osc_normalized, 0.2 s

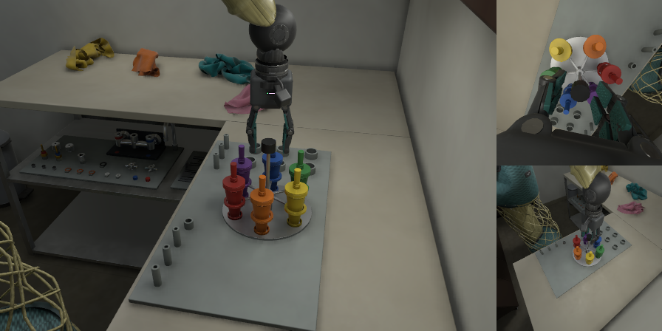R 766 -327 196, 0 0 -100, -89 46 0, 55. Camera 392 -1030 627, 36 77 -53, 91 -42 0

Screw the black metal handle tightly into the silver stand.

[0.002, -0.003, 0.139, 0.000, 0.000, 0.000, 0.01]
